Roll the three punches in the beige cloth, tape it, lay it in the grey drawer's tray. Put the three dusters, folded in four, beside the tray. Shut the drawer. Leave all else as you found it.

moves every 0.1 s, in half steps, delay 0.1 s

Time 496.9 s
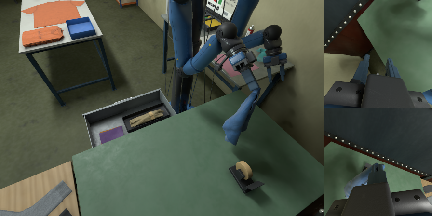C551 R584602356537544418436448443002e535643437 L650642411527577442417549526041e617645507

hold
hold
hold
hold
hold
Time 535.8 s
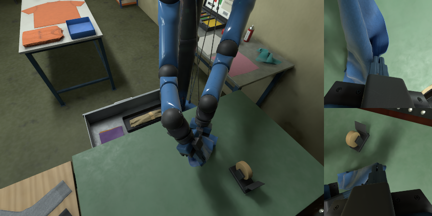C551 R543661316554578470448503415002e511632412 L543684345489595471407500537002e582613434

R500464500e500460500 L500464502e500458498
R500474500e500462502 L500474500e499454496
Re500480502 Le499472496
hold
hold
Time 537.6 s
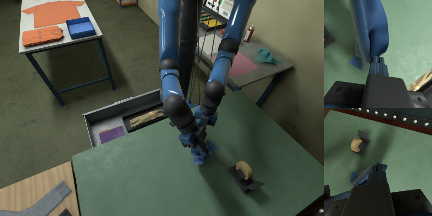C551 R544647317553577465444500417002e512625414 L547669350486593467408500540002e587617443

R501464504496506499500 L516456523495504503500
R503462505496506499500 L518460524494502501500
R503462507494506499500 L522462523494502499500
R505464507494506501500 L528466524492502499500
R506466509496506501500 L534470523489500496500
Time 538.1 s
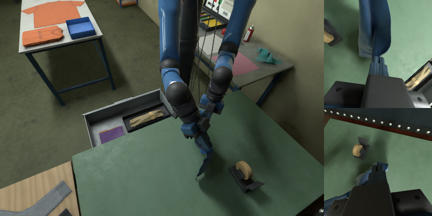C551 R544637318551575458439497420002e512626416 L552658356483591463410501543002e591625450

R512470514496506497500 L536474523489498494500
R519476518496506497500 L536474523489498494500
R521478520496506497500 L538472524489500494500
R521478520496506497500 L538472524489500492500
R522478523496506497500 L536472523489500494500
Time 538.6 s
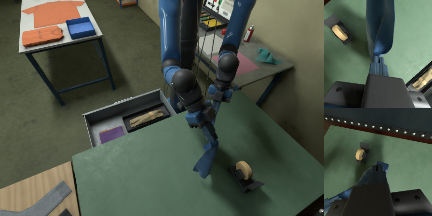C551 R548629322549573452435494424002e515628418 L562650363487587453410509542002e596632458

R522478523496506497500 L536474523489500494500
R521478520494506497500 L538474524489498494500
R521478520496506497500 L538472524489498494500
R521478520497506495500 L538472524489500494500
R521478520497506495500 L536474523489500492500
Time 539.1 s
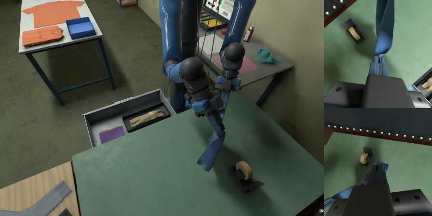C551 R554623328548570447430493429002e517631422 L572642369493582444410519540002e600637466

R520480522496506497500 L541476520492498490500
R520484522496506497500 L546478517494500491500
R524488525499504496500 L548482515496500491500
R524492525499504496500 L548482515496500491500
R523496527498506498500 L548482515494500491500
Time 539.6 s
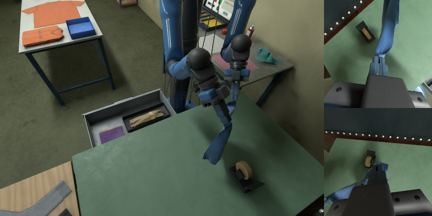C551 R560619334547566442426494433002e520633426 L584636374499578438412529538002e604639471

R523496527499506496500 L546482515494500491500
R525494527499504496500 L546480515496500491500
R523494527499504496500 L548482515496500491500
R523494527499506496500 L548482515494498491500
R523494527 L546482515494498491500
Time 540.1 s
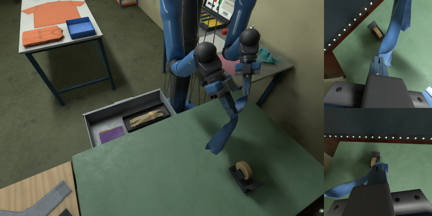C551 R566617341547564439423496437002e523636432 L597631378505575434415538537002e607641475

R520496522500504498500 L536484513498500491500
R513496515 L525488509499500494500
R505498507500502498500 L514494503
R502500502
L498500500498500500500
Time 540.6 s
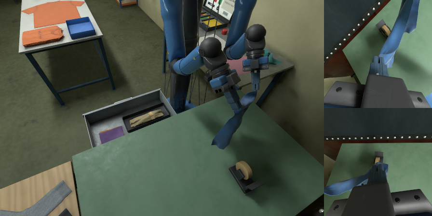C551 R571616346546563437421497439002e525637435 L606628381510572432417544535002e609642477

hold
L500498502
hold
hold
hold
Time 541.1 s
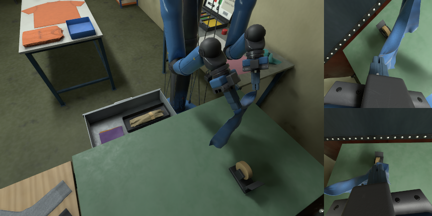C551 R571617346546563437421498439002e525637435 L606628381510572431417545534002e609642477

hold
hold
hold
L502500500
R504502499 L509500496501504496500
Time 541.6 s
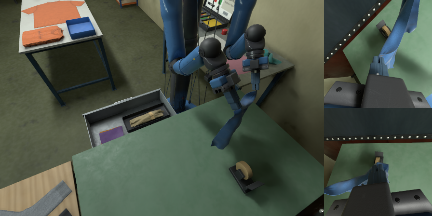C551 R571617346546563437421498439002e525637435 L606628381510572431417545534002e609642477

R511506498502502500500 L520498490502506490500
R517510495 L532496484503510486500
R520512492504504503500 L541498479503512482500
R522512492504504503500 L545498478504514480500
R524514492504504501500 L545496478504514480500
